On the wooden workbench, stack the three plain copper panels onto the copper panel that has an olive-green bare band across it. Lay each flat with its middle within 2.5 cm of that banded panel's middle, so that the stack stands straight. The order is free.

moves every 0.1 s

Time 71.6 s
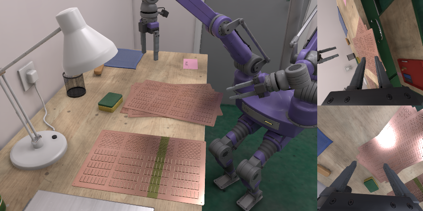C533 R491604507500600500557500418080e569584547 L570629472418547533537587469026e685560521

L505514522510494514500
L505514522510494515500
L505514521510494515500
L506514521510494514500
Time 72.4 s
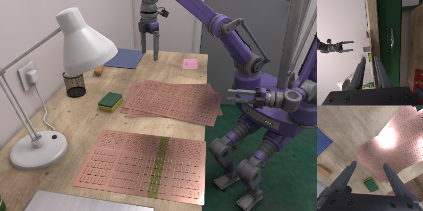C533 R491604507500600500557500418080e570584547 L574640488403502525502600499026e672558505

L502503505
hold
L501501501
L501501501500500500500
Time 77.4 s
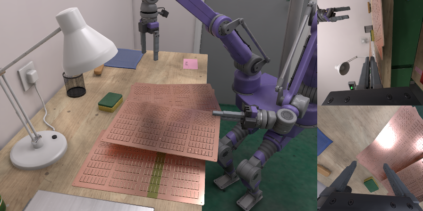C533 R491604507500600500557500418080e570584547 L549633440401498514498600499002e652563485

L486500451499497503500
L487500452499496502500
L488501456
L490504464499497502500
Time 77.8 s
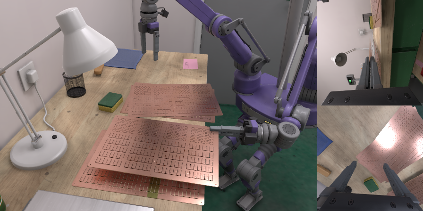C533 R491604507500600500557500418080e570584547 L543634420400498509498600499002e646568475

L493509476500498501500
L496513487
L499514495499500501500
L500512498500500498524
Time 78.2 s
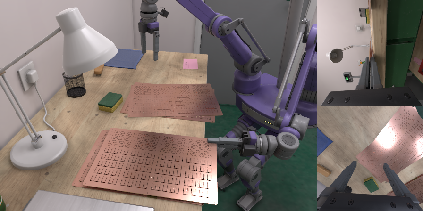C533 R491604507500600500557500418080e569584547 L541640412400499507499600500002e642572469

hold
hold
hold
hold
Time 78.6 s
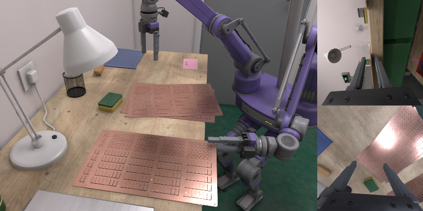C533 R491604507500600500557500418080e570584547 L541641412400501507501600500026e642573468

hold
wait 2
L508500499
L517500499
L527500502
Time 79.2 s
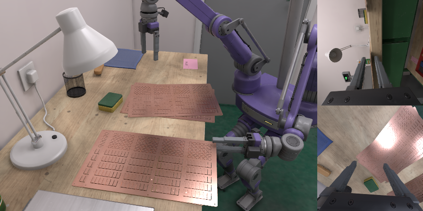C533 R491604507500600500557500418080e569584547 L546641412400501507501600500026e643572469

L534500508
L532500522500498500500
L526500536500497500500
L522499543500497500500
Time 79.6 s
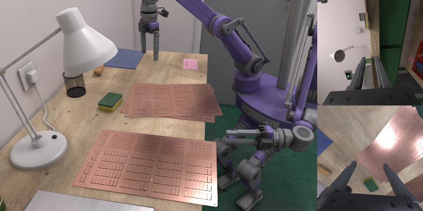C533 R491604507500600500557500418080e569584547 L559641423400501504501600500026e648567475

L520499544500497500500
R500500500 L517500545500497500500
L513500546500498500500
L509500545500498500500
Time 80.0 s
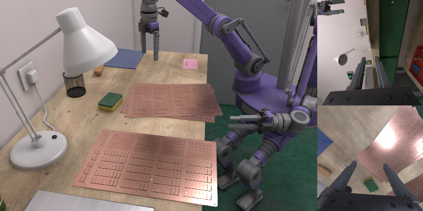C533 R491604507500600500557500418080e570584547 L566641443400501500501600500026e654562486

L506500540500498500500
L503500531500498500500
L501500520
L500500510
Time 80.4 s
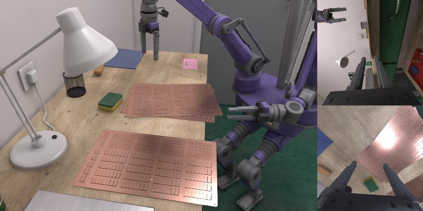C533 R491604507500600500557500418080e570584547 L567641455400500497500600500026e659560493

hold
L500500500
hold
L499500500
L494500500
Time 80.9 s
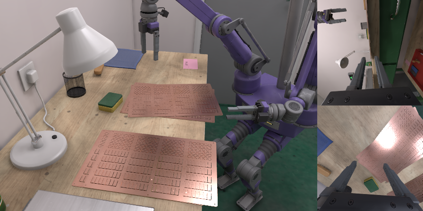C533 R491604507500600500557500418080e570584547 L567641455400501497501600500026e659560493

L489500499
L483501499
L480501499
L482500500
